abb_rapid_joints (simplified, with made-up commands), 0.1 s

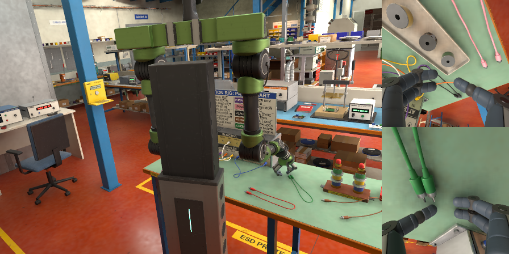R joints 16 -4 81 -34 -45 -102, 484 -358 2, 26 9 -96, -34 94 -1, 26, tips 0 -22 129, 12 21 129, -12 21 130. L joints -12 -6 102 -42 -107 -55, 441 240 111, 25 12 -96, -42 91 0, 27, tips 0 22 129, 12 -21 131, -12 -22 131. Torso joints 816. Base. Camera -1006 -353 838, 88 33 -33, 32 -94 -9
T_ROB_R: MoveAbsJ [15.9,-4.5,81.3,-34.2,-45.1,-102.3], v10, fine, tool0;
T_ROB_R: g_MoveTo 26.4;
T_ROB_R: Set_thumb [0.0,-22.5,129.4];
T_ROB_R: Set_index [11.5,20.7,129.1];
T_ROB_R: Set_middle [-11.5,21.4,130.3];
T_ROB_L: MoveAbsJ [-12.2,-6.4,101.7,-42.1,-106.6,-55.1], v10, fine, tool0;
T_ROB_L: g_MoveTo 26.6;
T_ROB_L: Set_thumb [0.0,22.5,129.4];
T_ROB_L: Set_index [11.5,-20.9,130.9];
T_ROB_L: Set_middle [-11.5,-21.6,130.5];
Set_torso [816.2];
Set_base [0.0,0.0,0.0];

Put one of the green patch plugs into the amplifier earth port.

T_ROB_R: MoveAbsJ [16.7,-6.2,82.8,-33.8,-44.6,-103.1], v80, fine, tool0;
T_ROB_R: g_MoveTo 26.6;
T_ROB_R: Set_thumb [0.0,-22.4,129.4];
T_ROB_R: Set_index [11.5,22.0,130.4];
T_ROB_R: Set_middle [-11.5,21.6,130.5];
T_ROB_L: MoveAbsJ [-12.3,-6.3,101.7,-42.1,-106.7,-55.1], v10, fine, tool0;
T_ROB_L: g_MoveTo 26.8;
T_ROB_L: Set_thumb [0.0,22.2,129.3];
T_ROB_L: Set_index [11.5,-21.3,131.1];
T_ROB_L: Set_middle [-11.5,-21.6,130.6];
Set_base [0.2,0.0,0.0];
